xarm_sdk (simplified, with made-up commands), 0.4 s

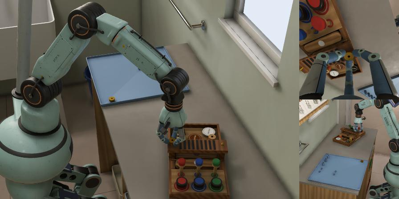R 367 -336 111, 0 0 -100, -34 94 0, 20, tips 0 -18 146, 16 9 146, -15 9 146. Base. Camera -55 -1416 1189, 24 75 -61, 95 -30 0
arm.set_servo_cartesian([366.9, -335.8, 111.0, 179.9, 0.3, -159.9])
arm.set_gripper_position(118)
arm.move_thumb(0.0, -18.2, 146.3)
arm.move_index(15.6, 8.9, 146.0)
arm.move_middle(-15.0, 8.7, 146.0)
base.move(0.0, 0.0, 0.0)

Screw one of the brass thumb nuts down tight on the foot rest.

arm.set_servo_cartesian([366.8, -336.0, 107.3, 179.9, 0.3, -159.9])
arm.set_gripper_position(29)
arm.move_thumb(0.0, -9.3, 142.5)
arm.move_index(5.8, 3.2, 141.0)
arm.move_middle(-5.0, 1.1, 140.2)
